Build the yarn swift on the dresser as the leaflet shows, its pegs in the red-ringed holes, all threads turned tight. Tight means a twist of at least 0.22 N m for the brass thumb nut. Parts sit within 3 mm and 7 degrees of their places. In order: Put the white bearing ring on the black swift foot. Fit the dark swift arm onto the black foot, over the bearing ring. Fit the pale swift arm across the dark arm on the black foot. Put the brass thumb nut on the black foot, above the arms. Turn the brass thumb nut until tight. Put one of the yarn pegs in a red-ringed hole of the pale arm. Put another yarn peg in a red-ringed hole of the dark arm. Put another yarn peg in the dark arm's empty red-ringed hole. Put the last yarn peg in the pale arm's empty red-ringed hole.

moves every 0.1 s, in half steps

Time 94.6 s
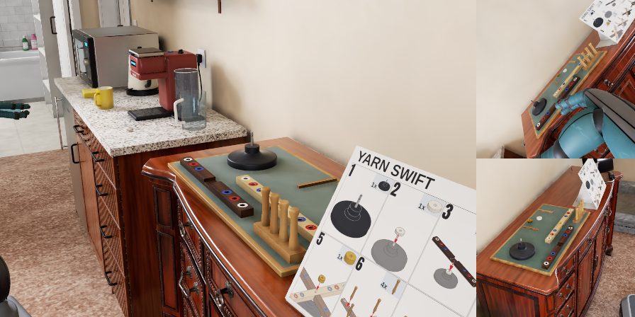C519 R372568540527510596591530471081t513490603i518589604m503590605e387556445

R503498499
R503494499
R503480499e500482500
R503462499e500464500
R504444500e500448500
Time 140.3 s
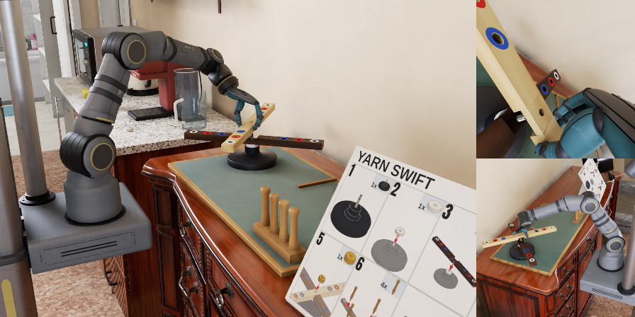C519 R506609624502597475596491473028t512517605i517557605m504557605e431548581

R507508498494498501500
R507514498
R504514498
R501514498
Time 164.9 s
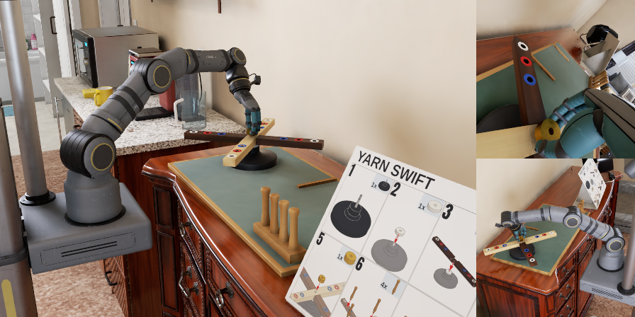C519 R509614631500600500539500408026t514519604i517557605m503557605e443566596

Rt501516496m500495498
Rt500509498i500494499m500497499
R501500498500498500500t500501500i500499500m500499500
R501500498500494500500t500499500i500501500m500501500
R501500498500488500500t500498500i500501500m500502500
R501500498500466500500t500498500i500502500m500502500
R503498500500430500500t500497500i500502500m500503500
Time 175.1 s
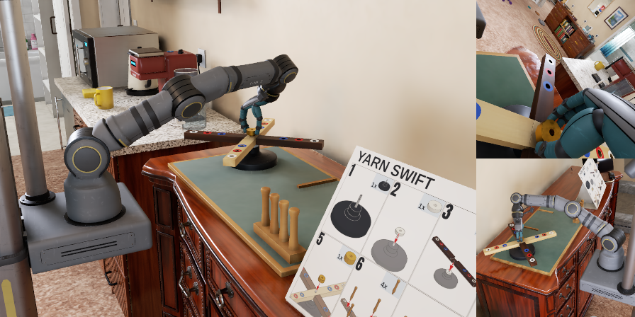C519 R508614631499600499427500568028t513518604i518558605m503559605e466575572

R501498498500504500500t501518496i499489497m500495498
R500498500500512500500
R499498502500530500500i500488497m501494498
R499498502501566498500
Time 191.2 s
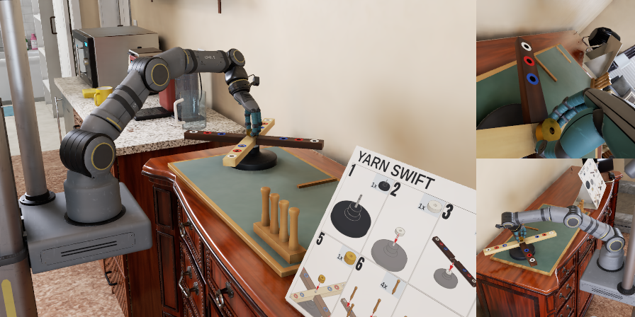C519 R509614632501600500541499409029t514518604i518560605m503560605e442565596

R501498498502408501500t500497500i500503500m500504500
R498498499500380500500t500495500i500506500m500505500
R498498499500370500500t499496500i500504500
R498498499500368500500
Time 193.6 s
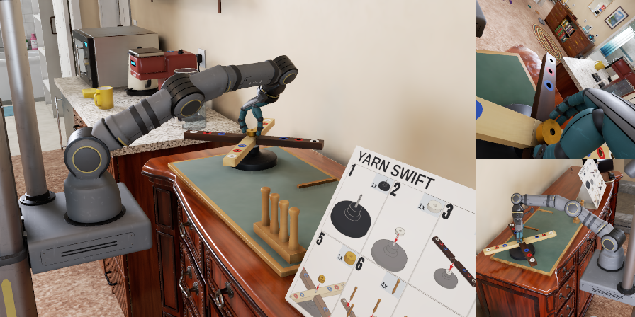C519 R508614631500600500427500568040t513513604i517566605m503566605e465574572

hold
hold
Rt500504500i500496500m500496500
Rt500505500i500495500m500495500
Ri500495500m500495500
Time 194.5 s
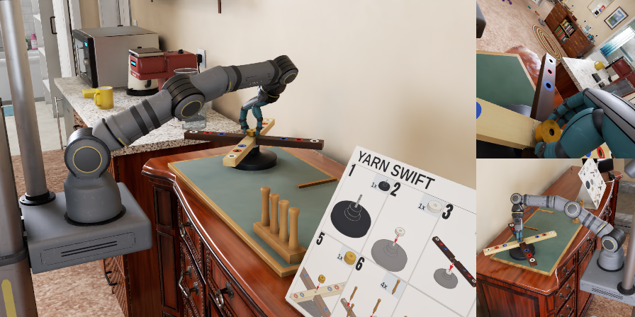C519 R508614631499600500427500568029t513516604i517558606m503558605e465575572

Rt500503500i500498500m500500499
Rt500509499i500495499m500499499
Rt501513498i500492498m500497499
R501498498500502500500m500496499
R501500498500512500500t501511498i500491498m500494499
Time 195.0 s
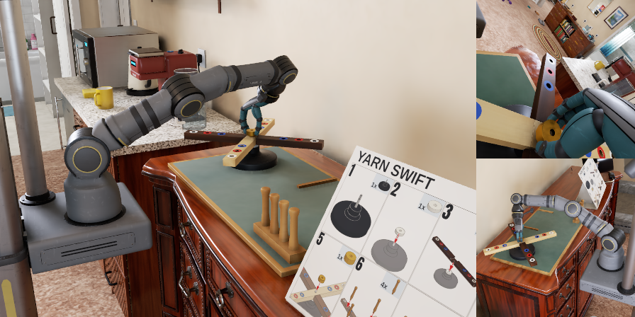C519 R508614631499600499427500569026t513518604i518557605m503557605e465574572

R501498498500530500500t500511498
R500498500501566498500t500512498
R500498500501600498500t501513497
R501498498500624500500t501515497i499490497m501495498
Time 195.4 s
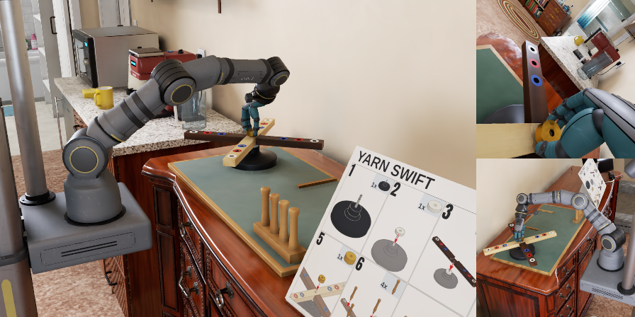C519 R508614632500600500451500587026t513518605i518556606m503556605e461564563

R501500498500632500500t501517496m501494498
R501500498500632500500t502517496i499489497
R501500498500632500500
R502500497500628500500
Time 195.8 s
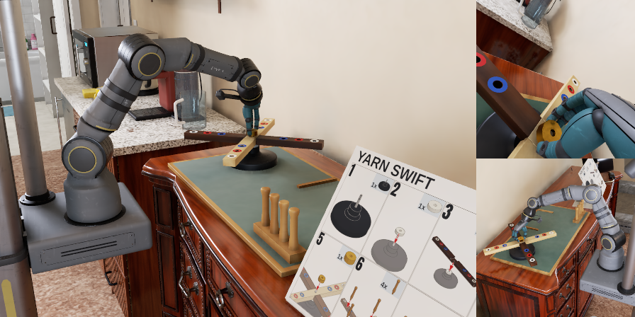C519 R508615632499600499525501597025t512518604i518556606m504557606e444548559

R502500497500624500500
R501500496501618498500
R500500497501614498500
R500500497500616500500
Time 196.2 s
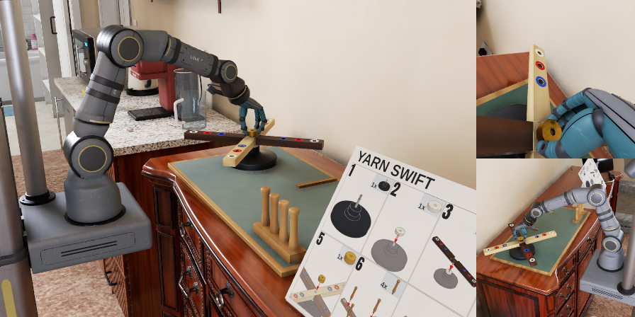C519 R508615632499600501586500551025t512519604i518557606m504558606e431543567

R500500497498622499500
R502500497498628499500t503514497i499487496m500491497
R502498497497632498500
R501498496497634498500
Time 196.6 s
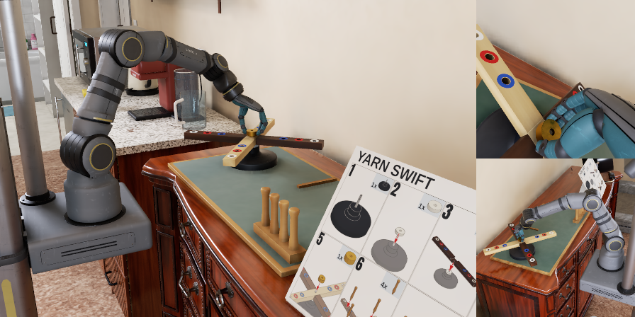C519 R509615632499600501598501480025t514519605i519556606m503557605e430546577

R500498497497634498500
R500498497498634499500
R498498499498632499500
R497498498498604499500
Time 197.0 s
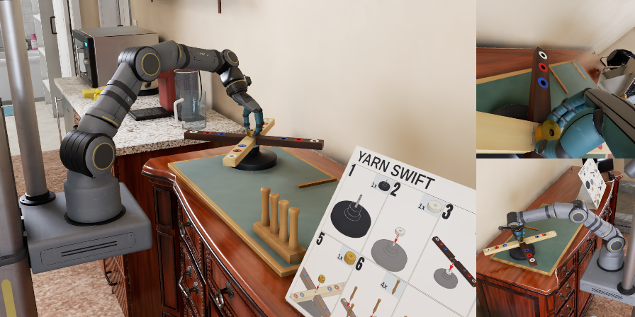C519 R509615631501600500555500417025t514518605i519556606m503556605e437558592

R496500499497562500500t501516496m500494498
hold
hold
R497498500500500500500
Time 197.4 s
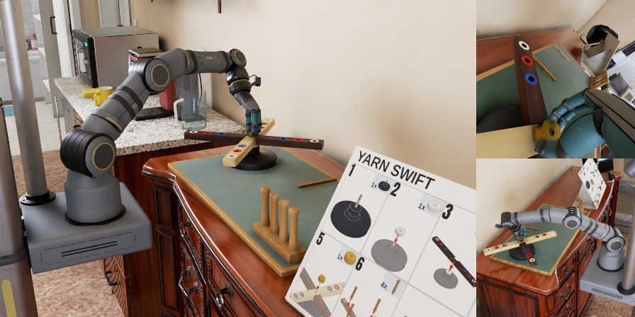C519 R509615631501600499539499408025t514519605i519556606m503556605e442566597

hold
Rt501515496i498489496
Rt500507499i499495499m500497499
R497500498t500499500i501500500m501500500
R495500496502492501500i501500500m500501500
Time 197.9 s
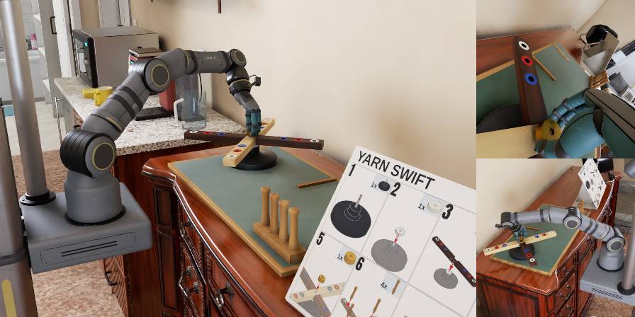C519 R509615631501600499538499408026t514518605i518557606m503557606e442566597

R495500496502484501500t500498500i500501500m500502500
R497500498500456500500t499498500i500502500m500502500e477452468
R501498498500418500500t499497500i500503500m500503500
R501498498500384500500t499493499i499508499m500507499
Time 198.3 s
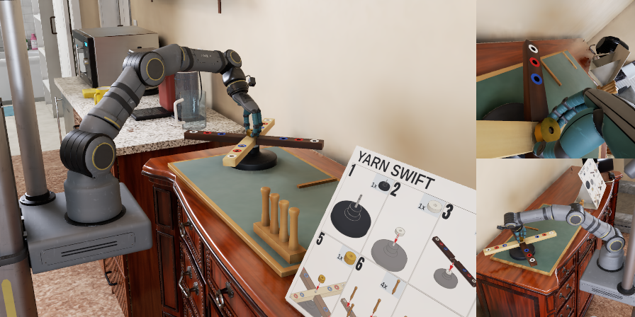C519 R508615631501600500551500414031t514516605i519560606m503559606e438560593

R501496498500368500500t499496500m500507500
R498498499500364500500t499499500i499504500m500505500
R498498499502366501500
R500500500502368501500
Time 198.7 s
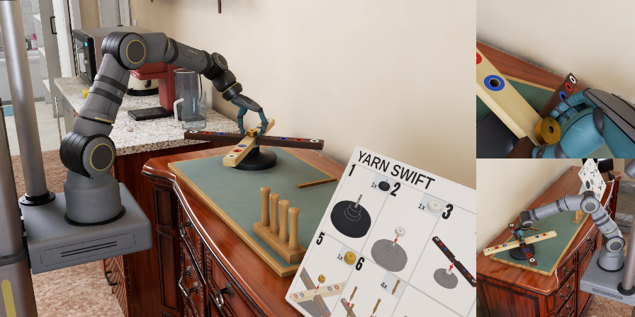C519 R508615631500600500598500481041t513512605i518566606m503566605e430546578

R501500498502374501500
R503500500501380498500
R504498498503386500500
R506498499503390500500
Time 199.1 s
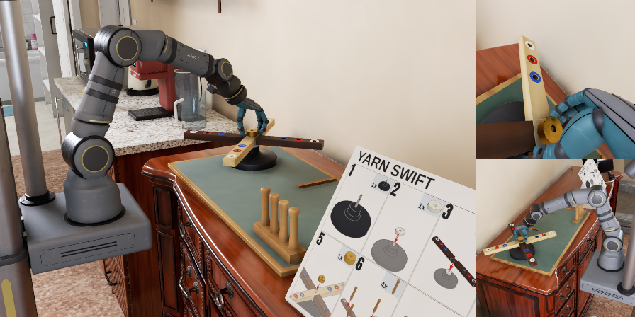C519 R508615631499600499590501544040t513513605i518566606m503566605e430543568

R506498499502386501500
R504498501502376501500
R503496502503368502500
R503494502505364504500
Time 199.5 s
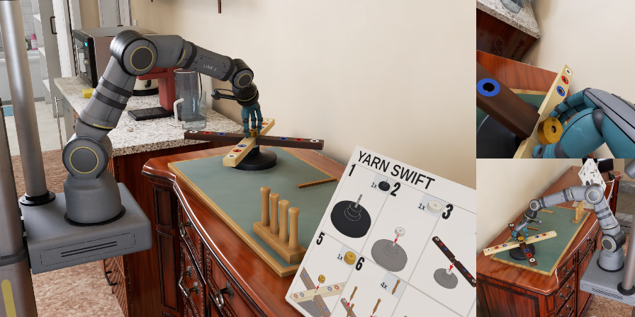C519 R508615631500600498533502594040t513513605i518566606m503566605e442547560

R502494501505364504500
R503498500503366502500
R502500497503400502500
R502502497502444501500
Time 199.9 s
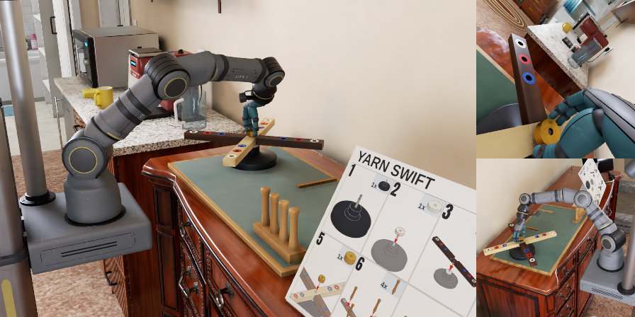C519 R508614632500600500459500591040t513513605i518566606m503566605e459562562

hold
hold
R498500499
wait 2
Rt500503500i500497500m500498500
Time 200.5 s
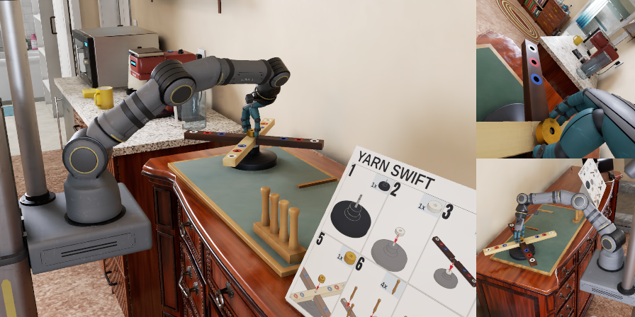C519 R508615631500600500452500588040t513513605i518566606m503566605e461565563

Rt500506500i500494500m500495500
Ri500494500m500495500
Rt499505500i500493500m500495500
Rt499500500i500493500m500494500
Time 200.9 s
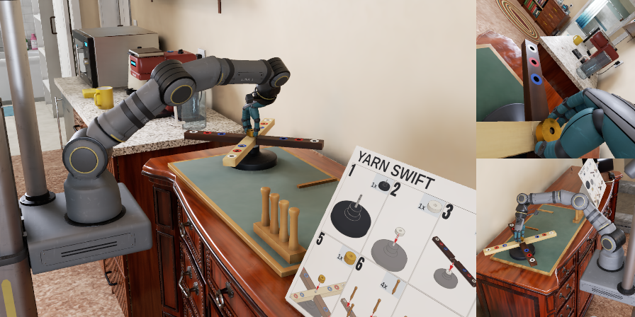C519 R508615631500600500452500588030t513517605i518559606m503560605e461565563

Ri500498500
Rm500494500
Rt501509498i499492498m500498499
Rt502520495i499485496m500496498
Rt502522494i499484495m500495497
Rm501494497
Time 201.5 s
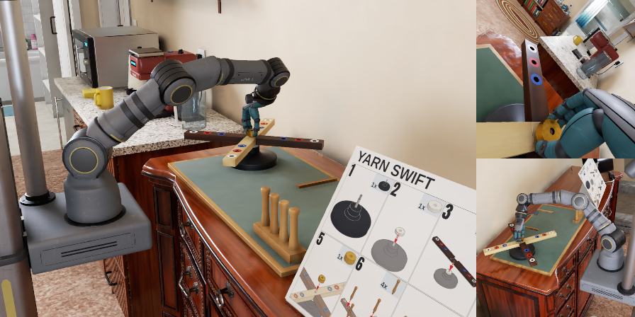C519 R508615631500600500452500588026t513519604i518557606m503557605e461565563

R502498501500508500500i499484495
R502498501500518500500t501521494m501494498
R502496501500546500500i499484495
R502496501500574500500t501524493i499482494m500493498
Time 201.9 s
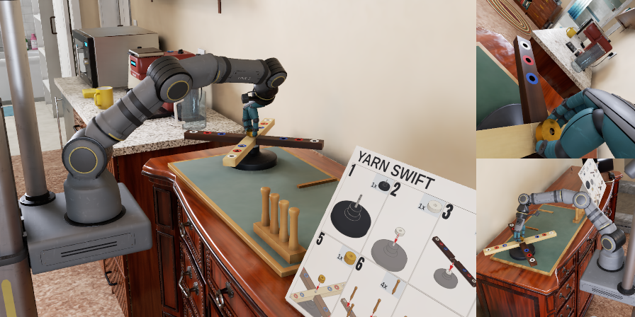C519 R508615632499600500465500594026t513518604i518556606m504557605e459562562

R503496500500598500500t502527491i499481493m500492497
R503498500500608500500t502528490i499481493
R504498498500610500500t502527491
R502498497500608500500t502520495i498486496m500494498
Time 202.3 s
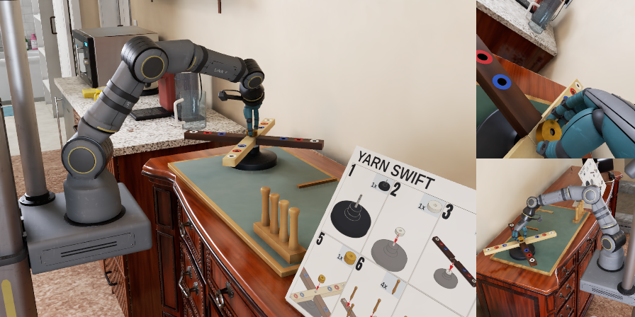C519 R508615632499600500526500597025t511519604i519556606m504557605e446550559

R502498497501602498500
R502498497501594498500t504521494
R502498497501582498500t505524493i498483494m500492497
R502498497500570500500t505526491i498481493m500491496
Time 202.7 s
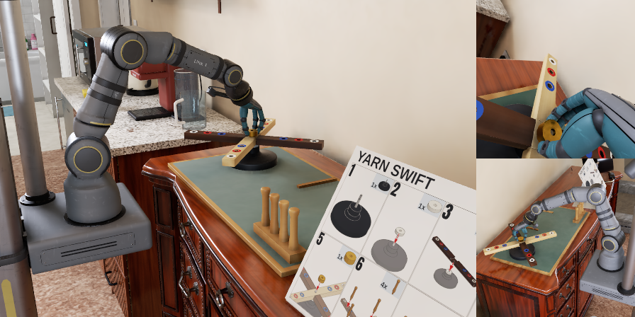C519 R508615632500600501572500570025t511520604i518556606m503558605e434544564

R504496495500548500500t506527491i498480493m500490497
hold
Ri499481493
hold
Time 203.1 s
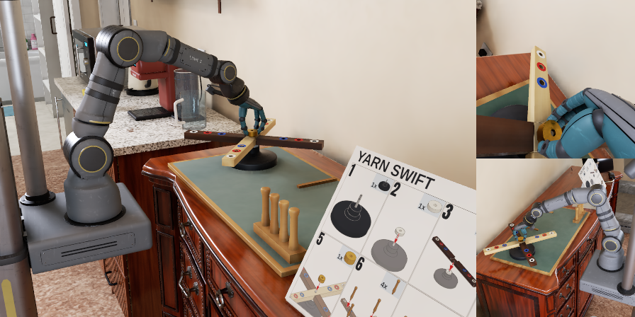C519 R508615632500600501582499558024t511520604i518556606m503558606e431543567

hold
R501498496499516502500
R500498497499532502500
R500498497499544502500
R501498496498548499500
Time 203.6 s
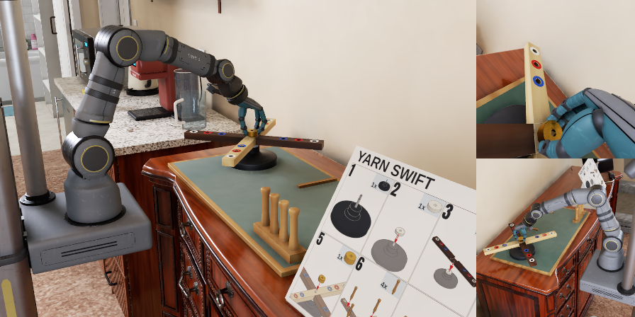C519 R508615632500600501587500549024t511520604i518556606m503558606e430543568

R501498496498550499500t508525491m501489495
R501498496498548499500
R500498493499534502500
R500498493
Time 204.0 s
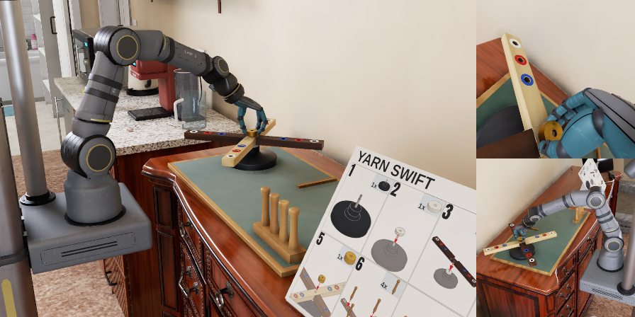C519 R508615633501600501597499522024t510521604i519555606m504559606e428544572

hold
hold
R501498496498516499500t510525491m500487495
R500498497498530499500
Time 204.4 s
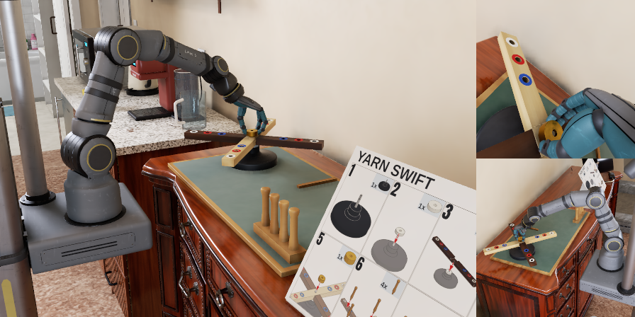C519 R508615633500600501598500519024t510521604i519555606m504559605e428544572

R500498497497540500500
R498498496499542502500
R499498494499532502500
hold
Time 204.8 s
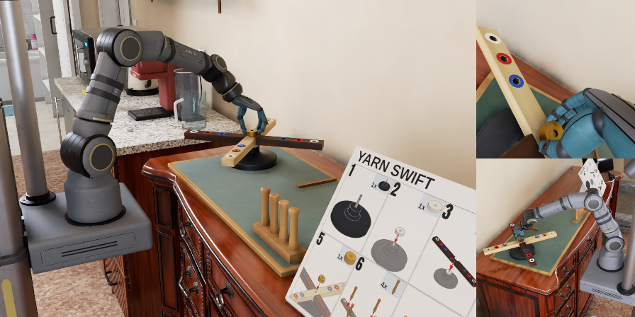C519 R508615633501600501600499498024t510521604i519554606m504560606e429545576

Rt511525491m499486495
hold
hold
R498498496497516500500t512525491
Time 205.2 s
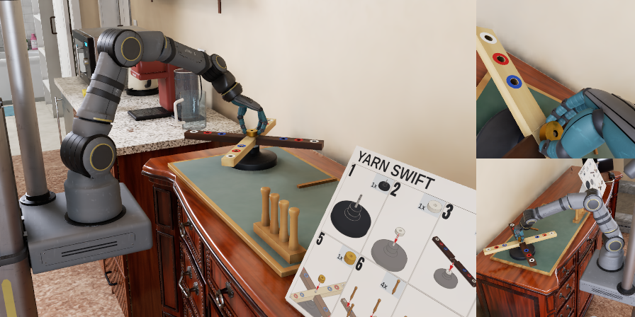C519 R508615633501600501600499496023t510521604i519554606m503560606e429545576

R498498496499530502500
R498498496499540502500
R496498492499542502500t502516494m501484494
R490498493497530500500t494507497m501491497
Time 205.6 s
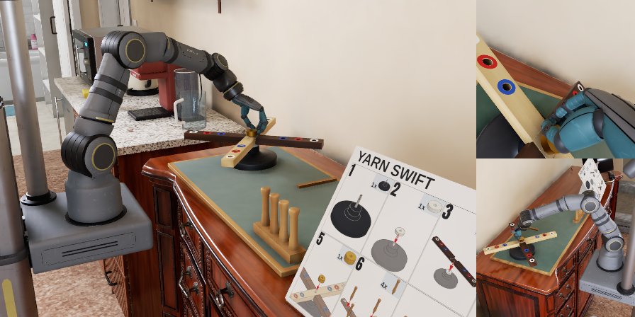C519 R509615634501600501598500481000t522540598i518548604m503557605e430547580

Rt493505499i499486495m501488497
Rt494506498
Rt494506498
Rt495507497i500485494m501486496
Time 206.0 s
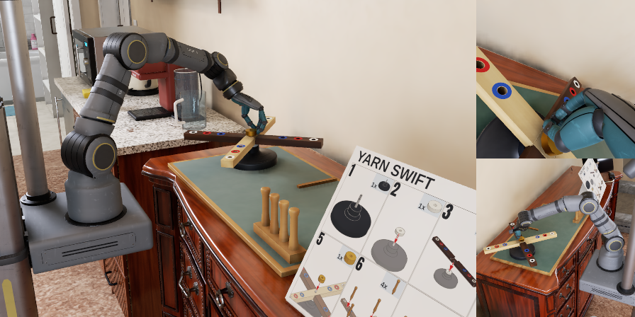C519 R509614634502600501596499472000t521541598i517546604m503556606e431548581

Rt496507497
Rt494498501i500494497m500492497
Rt492482505i497510500m499504498
Rt490470506i497520501m499511499
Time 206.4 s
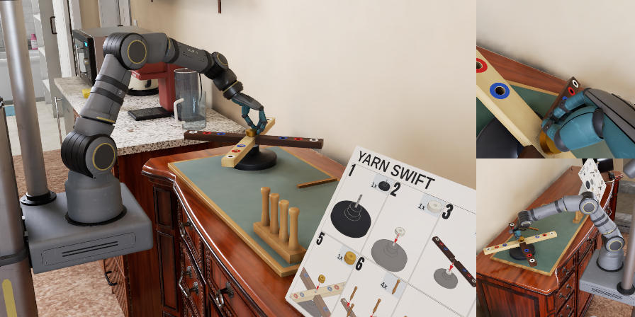C519 R509614634502600501596499471000t523541598i519548604m504557606e431548581

Rt489466506i499521501m499512499
Rt487461505i499518500m499511499
Rt491477500i499508500
Rt498495500i500502500m500501500
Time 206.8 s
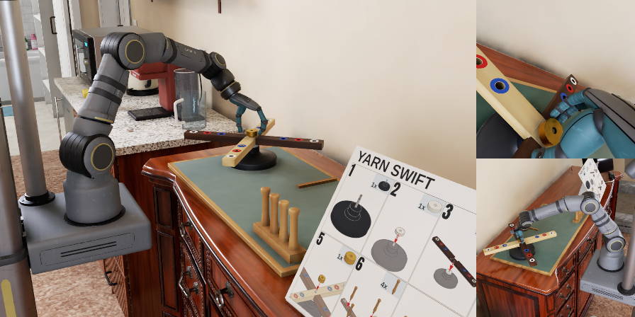C519 R508614633501600500596499471052t512505604i518570605m503570605e430548581

Rt501504500i500499500
Rt502507500
Rm500499500
Rm500499500
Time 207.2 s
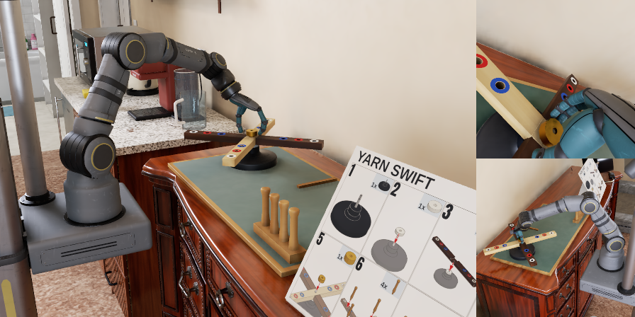C519 R508614633501600500596499471047t512510604i518569605m503569605e430548581

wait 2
R503500492500492500500t500501500i500499500
R503500485500480500500t501508500i500495500m500498500
R505500486502444501500t500502500i500498500
R503498492502408501500t500507500i500496500m500497500
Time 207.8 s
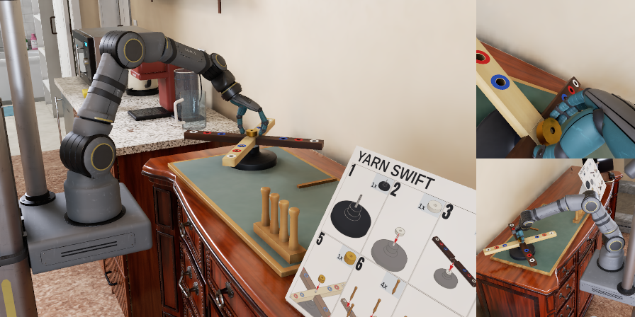C519 R508615632501600500597499477042t513513604i518566605m503568605e430546579

R502498497502386501500t501516497i500489498m500493499
R502498497500382500500t500499500i500500501m500499500
R504498498500386500500i500503500
R504498498500390500500t499491501
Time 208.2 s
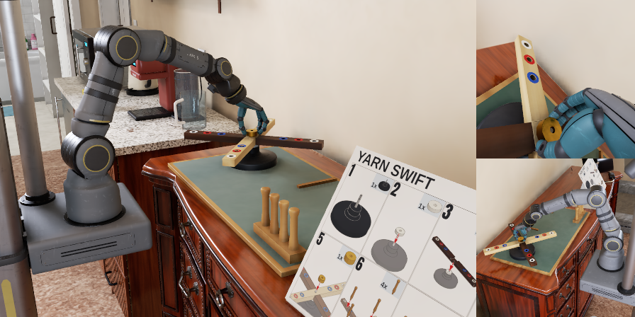C519 R508615631499600499588501547035t513517604i518564606m503565605e430543569

R504498501503388500500t499495501i500502500
R503498502503382500500t500499500
R503496502504390501500
R502494501504424501500t500501500
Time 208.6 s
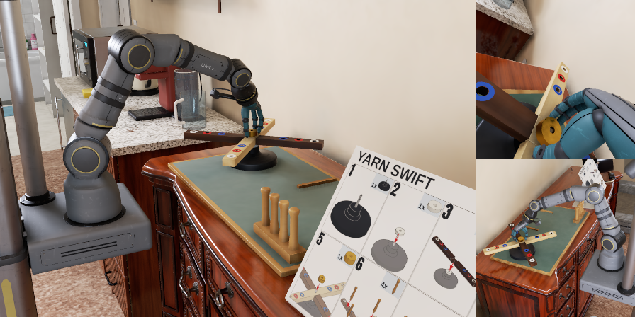C519 R508615631500600499541501591041t513513604i518566606m503566605e440546562

hold
hold
hold
hold
Rt500504500i500495500m500496500
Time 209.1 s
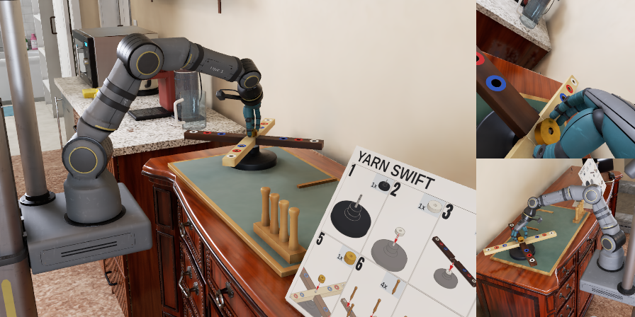C519 R508614632500600500526500597040t513513605i518566606m503566605e444548560

Rt500505500m500495500
R501500498t500505500i500494500
Rt500504500i500494500m500495500
Rt500499500i500494500m500495500
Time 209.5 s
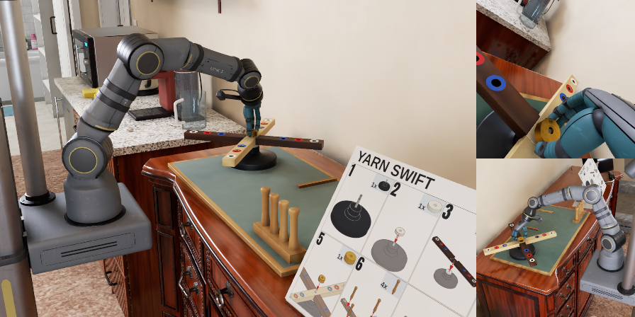C519 R508614631500600500526500597030t513517605i518560606m503560605e444548560

Rt500499500i500499500m500495500
Rm500495500
Rt500501500i500497499m501500500
Rt501510498i500491498m500498499
Rt501520495i499485496m500495498
Rt502523493i499484495m500493497
Rt502519495i499486496m500494498
R501498498500502500500i499485496m500494498
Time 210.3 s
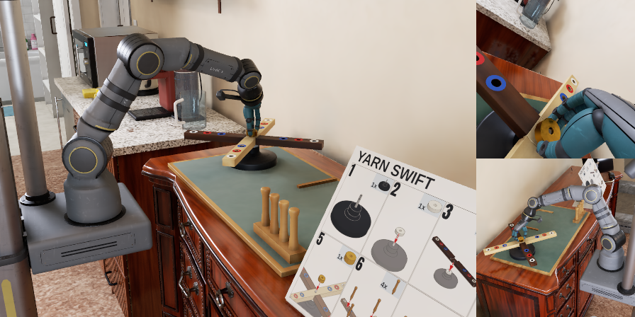C519 R508615632500600500526500597025t512519604i518558605m503556605e444548560

R501500498500512500500t503521494i499483495m500493498
R503500500500530500500t503520495i499484495
R501502498500556500500t503522493i499483494
R502500497500572500500t505525492i499481494m501492497
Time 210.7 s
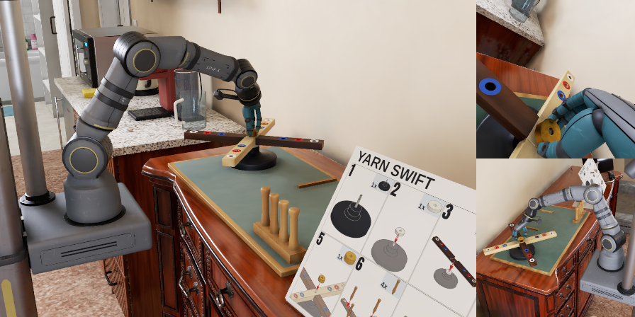C519 R508615632500600501539500592025t509519604i518557605m503556605e441547561

R502500497500572500500t507527491i499481493
R505500496500558500500t510527492i499482494m501491497
R506500495500536500500m500490496
hold
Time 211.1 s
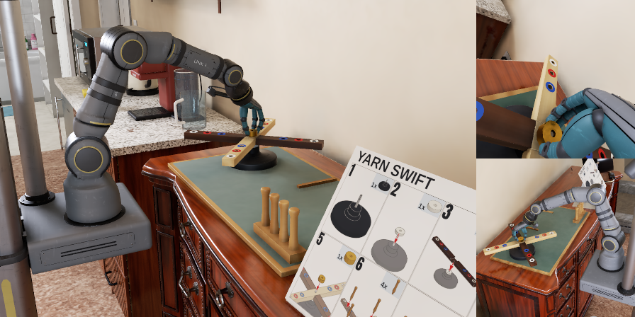C519 R508615632500600501568500573024t508519604i519554605m504558605e434544565

hold
Rt511527491m500489496
hold
Rt507517496i498491497m500493498
Rt501503500i500498500m500499500
Rt500499500i500501500m500501500
Rt500499500i500501500m500501500
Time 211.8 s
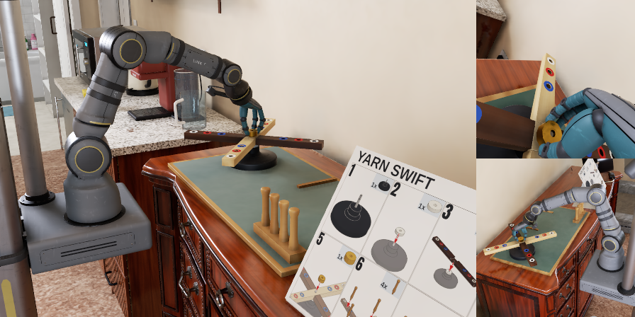C519 R508615632500600501570500571027t508518604i520555606m504559606e433544565

Rt500498500i499502500m500502500
Rt500498500m500502500
Rt501494500i499507500m500507500
Rt503492500i499512499m500509500
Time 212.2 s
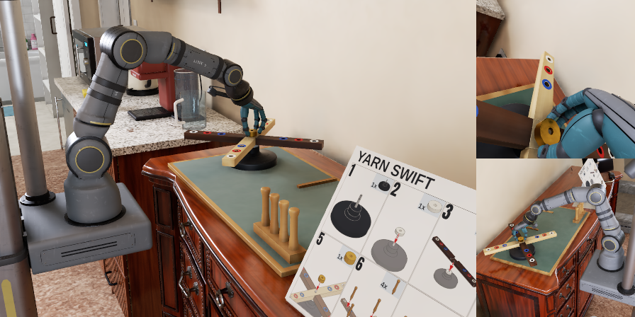C519 R509615632500600501571500571033t508515604i520559606m504562606e433544565

Rt503494500i498512499m500507500
R501498498t503497500i498506500
Ri499501500
Rt501500500
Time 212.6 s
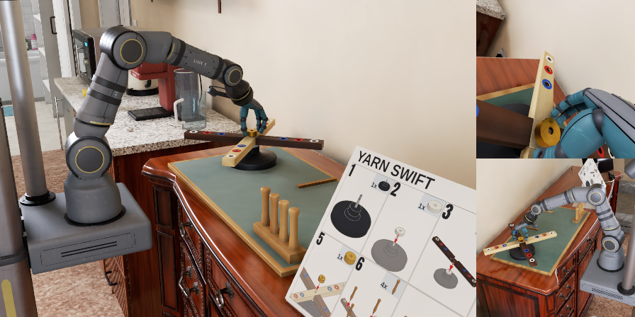C519 R509615631500600501570500571047t512509604i518569605m504569606e433544565

hold
hold
R501500498500492500500t501501500m500499499
R502500497500482500500t501508500i500495500m500497499
R504500498500462500500t500503500i500498500
